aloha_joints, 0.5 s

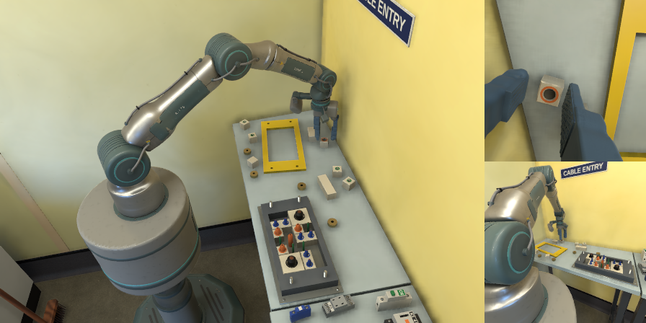R joints -2 57 69 0 54 -46, 724 22 61, 0 0 -100, -75 67 0, 41. Torso joints 234. Base. Camera 40 -889 973, 27 69 -67, 89 -45 -11
[-0.032, 0.993, 1.199, 0.001, 0.941, -0.811, 0.46, 0.234, 0.000, 0.000, 0.000]

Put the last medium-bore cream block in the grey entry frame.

[-0.031, 1.035, 1.204, 0.001, 0.894, -0.812, 0.46, 0.234, 0.000, 0.000, 0.000]
